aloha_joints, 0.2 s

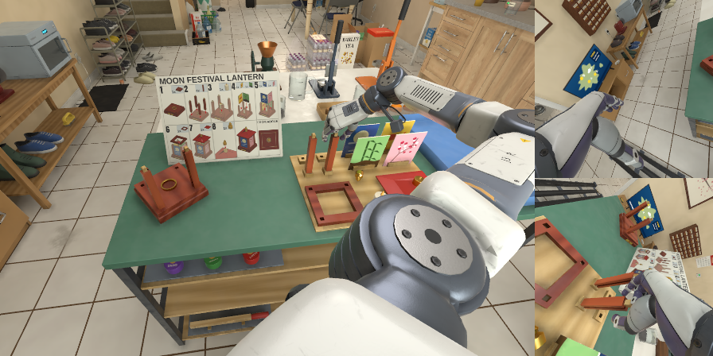R joints 99 112 -106 73 128 -62 -102, 318 -727 153, 26 -27 -93, 71 70 -1, 24, tips 15 19 125, 15 74 125, 7 43 72, -10 40 66, -21 39 60. L joints 81 25 -68 101 49 -96 65, 594 53 274, 0 0 -100, -100 0 0, 96, tips 15 12 123, 21 -106 124, 4 -106 125, -13 -107 122, -28 -104 102. Torso joints 725. Base. Head -54 44. Camera 98 -66 621, 42 -58 -69, -81 -58 0
[1.410, 0.432, -1.178, 1.756, 0.863, -1.678, 1.137, 1.00, 0.015, 0.012, 0.123, 0.021, -0.106, 0.124, 0.004, -0.106, 0.125, -0.013, -0.107, 0.122, -0.028, -0.104, 0.102, 1.732, 1.951, -1.845, 1.282, 2.227, -1.075, -1.789, 0.25, 0.015, 0.019, 0.125, 0.015, 0.074, 0.125, 0.007, 0.043, 0.072, -0.010, 0.040, 0.066, -0.021, 0.039, 0.060, 0.725, 0.000, 0.000, 0.000, -0.947, 0.768]

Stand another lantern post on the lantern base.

[1.412, 0.426, -1.180, 1.749, 0.861, -1.679, 1.136, 1.00, 0.015, 0.012, 0.123, 0.021, -0.106, 0.124, 0.004, -0.106, 0.125, -0.013, -0.107, 0.122, -0.028, -0.104, 0.102, 1.738, 1.943, -1.866, 1.267, 2.237, -1.071, -1.802, 0.26, 0.015, 0.019, 0.125, 0.015, 0.074, 0.125, 0.006, 0.043, 0.074, -0.010, 0.040, 0.065, -0.021, 0.039, 0.060, 0.725, 0.000, 0.000, 0.000, -0.947, 0.768]
